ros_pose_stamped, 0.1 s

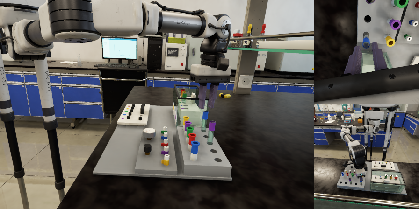R 819 106 129, 0 0 -100, -82 -58 0, 22. Base. Camera 845 -494 302, -29 91 -30, 95 31 4
pose: {position: {x: 0.8188, y: 0.1063, z: 0.1291}, orientation: {x: -0.888, y: 0.459, z: 0.003, w: 0.001}}
gripper: {position: 0.0224}
base: {forward: 0.0000, left: 0.0000, turn_left: 0.000}

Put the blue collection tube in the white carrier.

pose: {position: {x: 0.8188, y: 0.1063, z: 0.1181}, orientation: {x: -0.888, y: 0.459, z: 0.003, w: 0.001}}
base: {forward: -0.0002, left: -0.0001, turn_left: 0.000}
